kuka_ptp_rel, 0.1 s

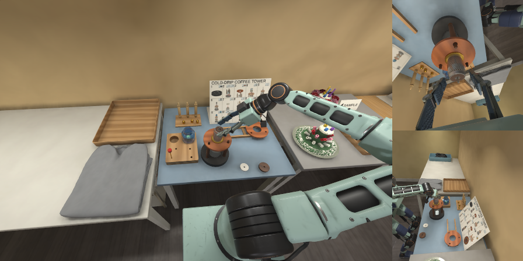R joints 88 75 90 119 -43 58 -60, 435 -28 250, 15 62 -77, -98 22 -1, 69. Torso joints 350. Base. Camera -3 129 762, 64 -5 -76, -8 -100 0

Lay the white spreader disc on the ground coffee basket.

PTP_REL {A1 0.09, A2 -0.27, A3 0.47, A4 -0.09, A5 0.40, A6 0.30, A7 0.09}
